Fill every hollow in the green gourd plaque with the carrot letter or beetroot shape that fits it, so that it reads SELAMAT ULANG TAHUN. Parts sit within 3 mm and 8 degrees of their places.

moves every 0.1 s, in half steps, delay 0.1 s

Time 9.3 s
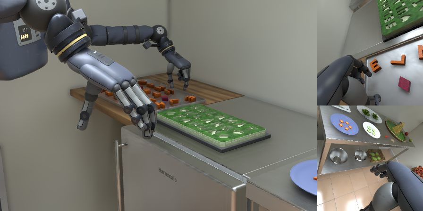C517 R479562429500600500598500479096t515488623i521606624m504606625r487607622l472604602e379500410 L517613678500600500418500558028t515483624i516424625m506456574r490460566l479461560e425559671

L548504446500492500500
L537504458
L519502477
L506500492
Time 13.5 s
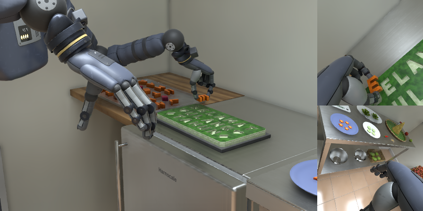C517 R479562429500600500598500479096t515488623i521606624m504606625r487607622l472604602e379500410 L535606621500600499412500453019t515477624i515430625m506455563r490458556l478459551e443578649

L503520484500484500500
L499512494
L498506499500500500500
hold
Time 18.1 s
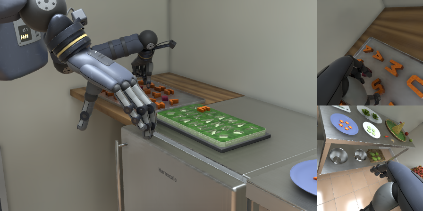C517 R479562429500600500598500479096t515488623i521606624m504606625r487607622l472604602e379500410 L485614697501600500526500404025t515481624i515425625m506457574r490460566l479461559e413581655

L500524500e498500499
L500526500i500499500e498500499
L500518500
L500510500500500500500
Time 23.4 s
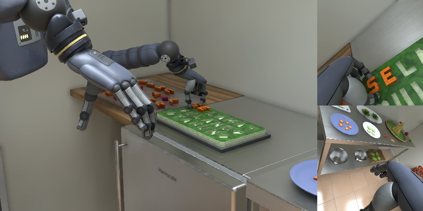C517 R479562428500600500598500479096t515488623i521606624m504606625r487607622l472604602e379500410 L529615627500600500418500443021t515479624i515430626m506455562r490458556l478458551e437581649

L500492500
L502478501t500501500i500497500m500500501
L498466506500502500500i500498500m500501505r500502503l500501501e506486515
L485468527500510500500t500501500m500501506r500501506l501502505e484474538
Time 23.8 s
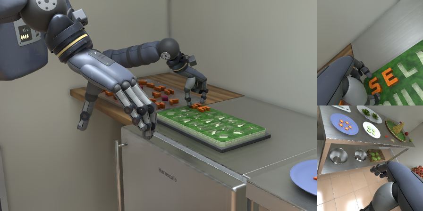C517 R479562429500600500598500479096t515488623i521606624m504606625r487607622l472604602e379500410 L529611627500600500417500444025t515481624i515426626m506455563r490458556l478458551e438581649

L471478554500518500500m500500506r500501505l501503505
L460490573500522500500m500500506r500500503l501502506
L454500584499524502500m500500505r500500502l500500503
L454508587499524502500m500501504r500500502l500500503
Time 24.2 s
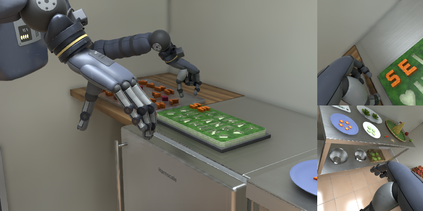C517 R479562429500600500598500479096t515488623i521606624m504606625r487607622l472604602e379500410 L522608639500600500411500455026t515481624i515425626m506456571r490460562l479461557e429574660

L456512583500524500500r500500502
L461518572500522500500r500500502
L468524560500520500500r500500502l501500501
L481522536500512500500r500500502
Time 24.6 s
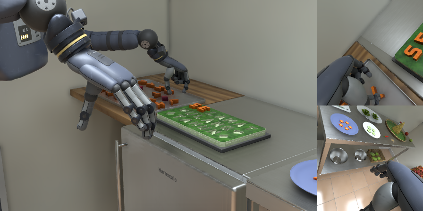C517 R479562428500600500598500479096t515488623i521606624m504606625r487607622l472604602e379500410 L513611656500600500404500472025t515481624i515425626m506457574r490460564l478461559e413564669

L493516515
hold
L500502500
hold
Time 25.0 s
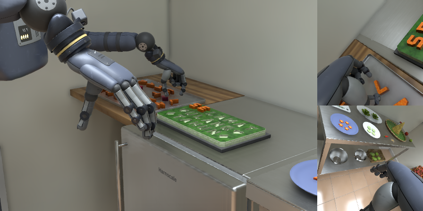C517 R479562429500600500598500479096t515488623i521606624m504606625r487607622l472604602e379500410 L512614659500600500403500475025t515481624i515425626m506457574r490460566l479461560e409563669

hold
hold
hold
L500514500t500501500i500499500
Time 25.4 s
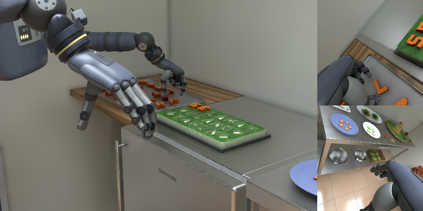C517 R479562429500600500598500479096t515488623i521606624m504606625r487607622l472604602e379500410 L511614659500600500403500475025t515481624i515425626m506457574r490460566l479461560e409563669

L500526500
L500526500
L498518499
L500510500
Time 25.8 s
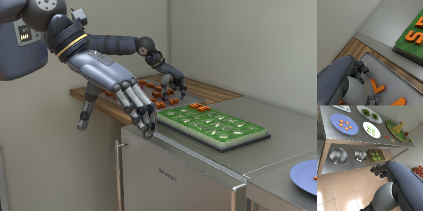C517 R479562429500600500598500479096t515488623i521606624m504606625r487607622l472604602e379500410 L511618659500600500403500475026t515482624i515424626m506457574r490460566l479461560e409565668

hold
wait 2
Lt500495500i500505500
L500502500
Lt500495500i500505500
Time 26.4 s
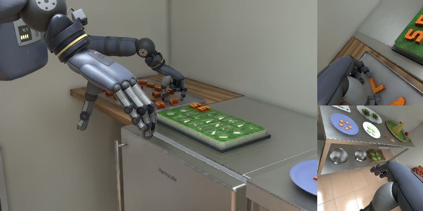C517 R479562429500600500598500479096t515488623i521606624m504606625r487607622l472604602e379500410 L511619659500600500403500475025t515482624i515425626m506457574r490460566l479461560e409565668

Lt500496500i500506500
Lt500501500i500501500
L500498500t500496499i500505499
L498486499t501492498i501509498m500500497r500500497l500500497
L500472497t501491498i501508498l501500497
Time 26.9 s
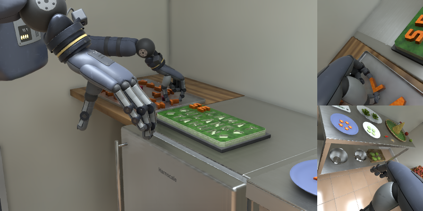C517 R479562429500600500598500479096t515488623i521606624m504606625r487607622l472604602e379500410 L512619659500600500403500475020t515478624i515430626m506457574r490460566l479461560e409565668

L506460490500494500500t501491499i501509498m500500497r500500497
L515454476500488500500t500491499m500500497r500500497l501499497
L531452450500484500500m500500497
L544456425502484501500m500500497r500500497
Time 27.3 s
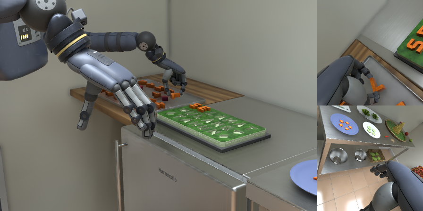C517 R479562429500600500598500479096t515488623i521606624m504606625r487607622l472604602e379500410 L513611656500600500404500471018t515477624i515431625m507457570r490460562l479461556e411564669

L552464413502484501500m500500497r500499497l500500498
L553476409500484500500
L554484407498486499500m500500497r500499497l500500498
L555490406498486499500
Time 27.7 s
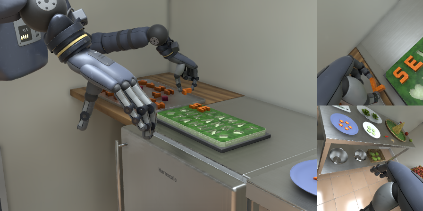C517 R479562429500600500598500479096t515488623i521606624m504606625r487607622l472604602e379500410 L524604639500600500409500459018t515477624i515431625m507457566r490459559l479460553e429568664

L555500406500484500500
L554510407500484500500m500499498r500499499l500499499
L545524421500486500500
L533534442500488500500
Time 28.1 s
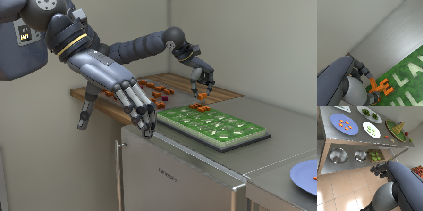C517 R479562429500600500598500479096t515488623i521606624m504606625r487607622l472604602e379500410 L536604619500600500414500449018t515477624i515431625m507456564r490459557l479460552e448577647

L516530469m500499499r499499499l500499499
L505520491
hold
L500502500
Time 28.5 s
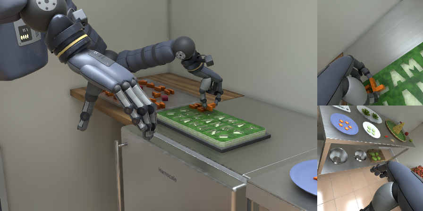C517 R479562428500600500598500479096t515488623i521606624m504606625r487607622l472604602e379500410 L541610611499600500417500444019t515477624i515431625m507455562r490458556l478458551e453580639

L500500500
hold
L500502500500498500500
L499510502498496499500
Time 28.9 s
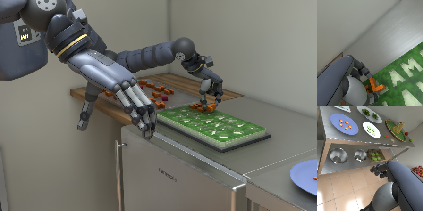C517 R479562428500600500598500479096t515488623i521606624m504606625r487607622l472604602e379500410 L541610611500600500417500444019t515477624i515431625m507455562r490457556l478458551e453580639

L497520500497496497500
L497522500
L500516500
hold
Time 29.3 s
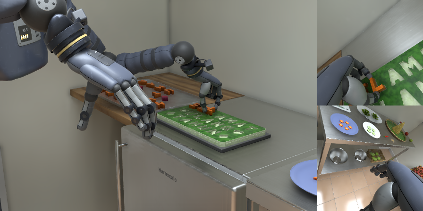C517 R479562429500600500598500479096t515488623i521606624m504606625r487607622l472604602e379500410 L540613611501600499418500442019t515477624i515431625m507455562r490457556l478458551e451582638

L500502500
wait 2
L500500500t501493499i501506499
L500502500t500498500i500502500
Lt500501500i500499500
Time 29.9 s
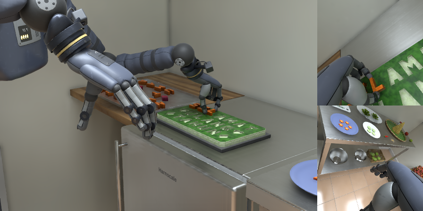C517 R479562429500600500598500479096t515488623i521606624m504606625r487607622l472604602e379500410 L540614611501600499418500442019t515477624i515430625m507455562r490457556l478458551e451582638

L500500500t500502500i500498500
L500498500t500503500i500496500
L500492500t500503500i500496500
L500478500m500501502r500501501l500501501
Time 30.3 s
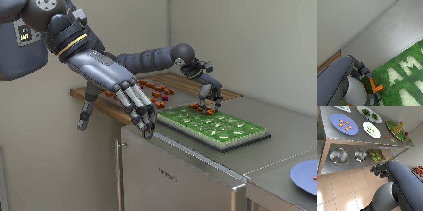C517 R479562429500600500598500479096t515488623i521606624m504606625r487607622l472604602e379500410 L540614611501600499418500442024t515480625i515427626m507455562r490457556l478458551e451582638

L498466506m500501506r501503503
L487464531m500500507r500502506l501502505
L474472559m500500506l501501503e474480553
L463480581500502500500m500500506r500500503l501501506
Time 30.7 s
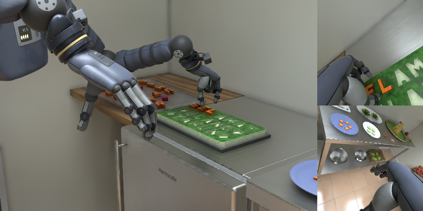C517 R479563428500600500598500479096t515488623i521606624m504606625r487607622l472604602e379500410 L538608615501600499418500442026t515482625i515425625m507456568r490460560l478460554e451580640

L459488593m500501505r500500502
L456492596500502500500r500500502l500501504
L456494596502502501500r500500502l500500502
L457496595502502501500r500500502
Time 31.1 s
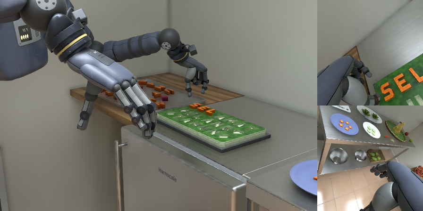C517 R479562429500600500598500479096t515488623i521606624m504606625r487607622l472604602e379500410 L529605635501600499417500444026t515482625i515425625m507457574r490460563l478461559e439575655

L457498595r500500502
L456500596500502500500r500500502
L455500598
L456502596502502501500
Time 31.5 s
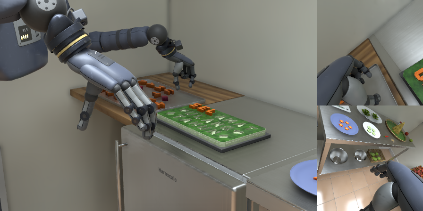C517 R479562429500600500598500479096t515488623i521606624m504606625r487607622l472604602e379500410 L519605655501600499417500445026t515482625i515425625m507457574r490460566l478461559e424566667

L458502598
L456504596
L456506596500502500500
L456508596
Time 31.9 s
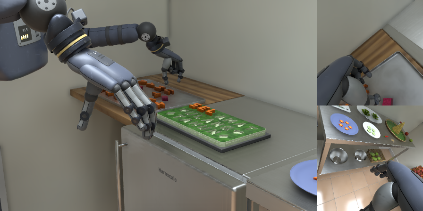C517 R479562428500600500598500479096t515488623i521606624m504606625r487607622l472604602e379500410 L510605676500600499416500446026t515482625i515425625m507457574r490460566l478461559e410563670

L456508596
L457508595502502501500
L459510596e475484505
L457514595e479484506
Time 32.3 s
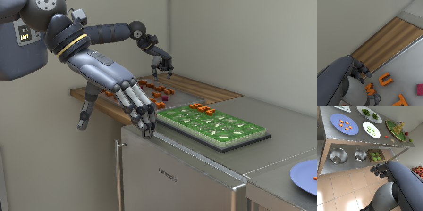C517 R479562429500600500598500479096t515488623i521606624m504606625r487607622l472604602e379500410 L500607697500600499415500447026t515482625i515425625m507457574r490460566l478461559e401561669

L459516593
L463520581500502500500
L470524564
L481520539
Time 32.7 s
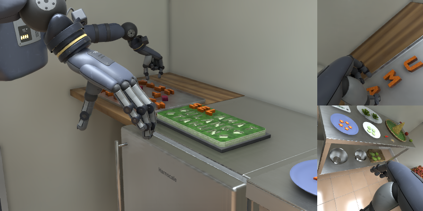C517 R479562429500600500598500479096t515488623i521606624m504606625r487607622l472604602e379501410 L491611716500600499414500448026t515482625i515425625m507457574r490460566l478461559e398559671

L493514518503500500500
hold
hold
hold
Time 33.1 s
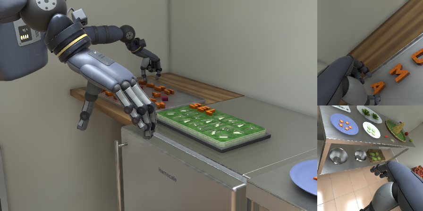C517 R479562429500600500598500479096t515488623i521606624m504606625r487607622l472604602e379501410 L489614719500600500414500448026t515482625i515425625m507457574r490460566l478461559e398559670

L500508500t500494500i499505500
L500516500
L500518500t500494500i500505500
L501516498t501495499i501505499
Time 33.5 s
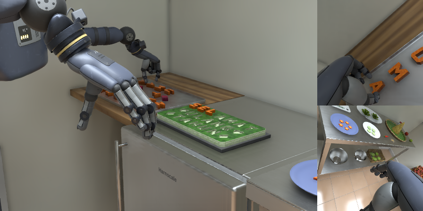C517 R479562429500600500598500479096t515488623i521606624m504606625r487607622l472604602e379500410 L489616719500600500414500448019t515477625i515429626m507457574r490460566l478461559e398560670

L498514499t500499500i500502500
L498512499
L500508500
hold
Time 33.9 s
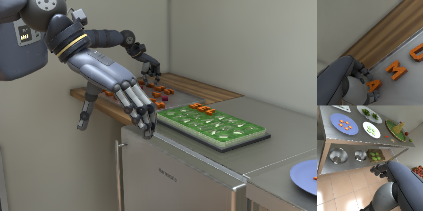C517 R479562429500600500598500479096t515488623i521606624m504606625r487607622l472604602e379500410 L489619719500600500414500448016t515475625i515431626m507457574r490460566l478461559e399561670

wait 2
L500500500t500494500i500506500
L500502500
Lt500494500i501506500
Lt500495500i501506500
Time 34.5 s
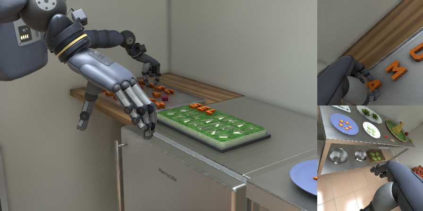C517 R479562429500600500598500479096t515488623i521606624m504606625r487607622l472604602e379500410 L490619719500600500414500448010t515472625i515435626m507457574r490460566l478461559e399561669

Lt500498499i500503499
L500498500t500495498i500506498m500500498r500500498l501500499
L500488500m500500497r500500497l501500497
L500474497500498500500t501492498i501507498
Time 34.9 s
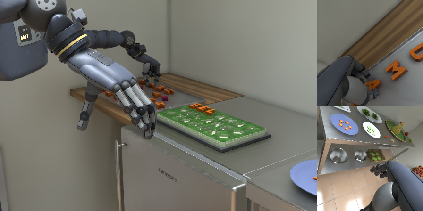C517 R479562429500600500598500479096t515488623i521606624m504606625r487607622l472604602e379501410 L490619719500600500414500448008t515470625i515438626m507456574r490460566l479461559e399561669

L506464484500484500500m500500497r500500497
L515460466500472500500m500500497l500500498
L530460436500466500500m500500497r500499498l500500498
L541464414499464502500t501491498i501508498m500500497r500499498l500500498
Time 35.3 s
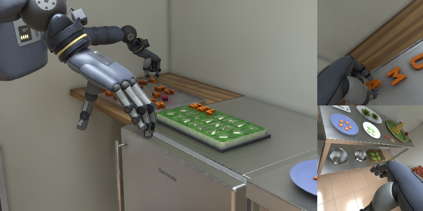C517 R479562429500600500598500479096t515488623i521606624m504606625r487607622l472604602e379500410 L491612716500600500421500439007t515470624i515438625m507456570r490460562l479460556e398561669

L547470403499462502500i502509498m500500497r500499498l500499498e538510498
L548476402500462500500t501490498i502510498m500500497r500499497l500499498e551508501
L548482399500464500500m500500497l500499498
L548486399500464500500i501510497r500499497l500499498
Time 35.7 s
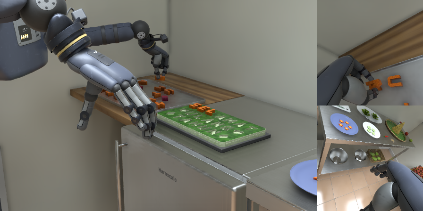C517 R479562428500600500598500479096t515488623i521606624m504606625r487607622l472604602e379500410 L501606696500600500440500420007t515469624i516438626m507456566r490459559l479460554e405563669

L548486399500464500500m500499498l500499498
L546490401497464500500
L546492401497462500500r499499499
L545494402499464502500
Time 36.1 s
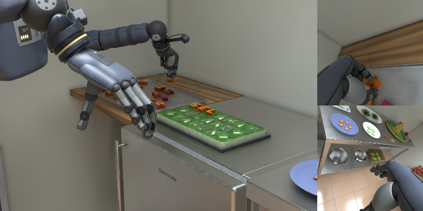C517 R479562429500600500598500479096t515488623i521606624m504606625r487607622l472604602e379500410 L511603674500600500464500407007t515469625i516439626m507455564r490458557l478458551e423567667

L539494416500470500500
L532496430500476500500
L530496436497480500500e563490474
L530498439497482500500e566440511
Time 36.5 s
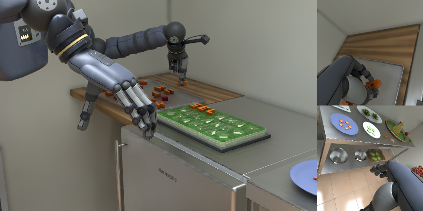C517 R479562428500600500598500479096t515488623i521606624m504606625r487607622l472604602e379500410 L520602656500600501487501401007t515469625i516439626m507455563r490458556l478458551e442573656

L525498448500482500500e568414525
L521500453500482500500e564420514
L521500450497480500500e562436494
L527502439497478500500e570440475
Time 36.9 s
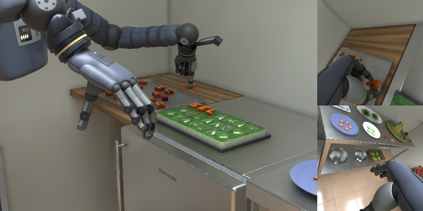C517 R479562429500600500598500479096t515488623i521606624m504606625r487607622l472604602e379500410 L526601644500600501501501400007t515469625i516439626m507455563r490457556l478458551e457558658

L534504424497474500500e580444454
L539504416500470500500e584452434
L544506407500466500500e582464415
L546508401500464500500e576474397
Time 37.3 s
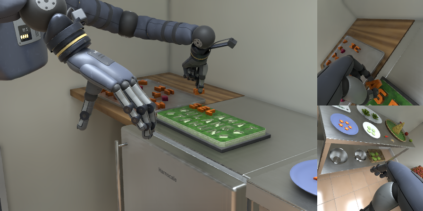C517 R479562429500600500598500479096t515488623i521606624m504606625r487607622l472604602e379500410 L533602629500600500520500402007t515469625i516439626m507455563r490457556l478458551e473547649

L548512399500464500500e565486382
L544518407500466500500e550500375
L535526420498468499500e535510380
L525530442498474499500e521508400
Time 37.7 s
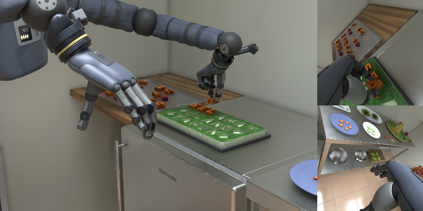C517 R479562428500600500598500479096t515488623i521606624m504606625r487607622l472604602e379500410 L544605608500600500546500411007t515469625i516439626m507455563r490457556l478458551e488544624

L513524472500486500500
L504514493
hold
Lt502490497m500500499
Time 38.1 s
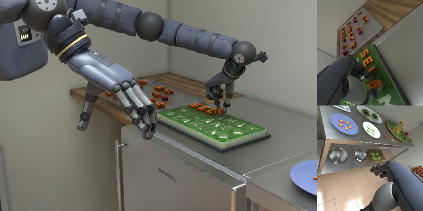C517 R479563428500600500598500479096t515488623i521606624m504606625r487607622l472604602e379500410 L548610599500600500556500417007t515469625i516439626m507455563r490457556l478458551e491545609

L500500503
hold
L500504500
L498514499500498500500
